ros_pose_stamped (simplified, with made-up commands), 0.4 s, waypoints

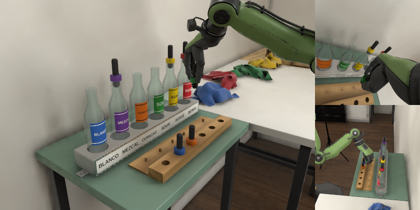R 447 -364 1010, 0 0 -100, 58 -81 0, 22, tips 15 27 124, 21 64 126, 4 64 125, -13 57 121. Base. Camera 330 396 1237, 27 -88 -38, -96 -29 -1
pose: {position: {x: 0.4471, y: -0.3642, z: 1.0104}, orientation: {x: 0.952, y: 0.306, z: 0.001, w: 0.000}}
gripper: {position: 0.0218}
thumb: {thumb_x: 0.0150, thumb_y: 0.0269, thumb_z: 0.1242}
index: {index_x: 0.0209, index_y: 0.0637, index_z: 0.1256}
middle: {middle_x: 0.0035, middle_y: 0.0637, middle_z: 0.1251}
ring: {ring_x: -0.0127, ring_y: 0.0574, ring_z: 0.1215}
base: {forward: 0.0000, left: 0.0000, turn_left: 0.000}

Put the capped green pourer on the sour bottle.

pose: {position: {x: 0.5295, y: -0.3613, z: 1.0828}, orientation: {x: 0.933, y: 0.360, z: 0.000, w: -0.002}}
gripper: {position: 0.0069}
thumb: {thumb_x: 0.0160, thumb_y: 0.0388, thumb_z: 0.1212}
index: {index_x: 0.0204, index_y: 0.0556, index_z: 0.1234}
middle: {middle_x: 0.0038, middle_y: 0.0597, middle_z: 0.1237}
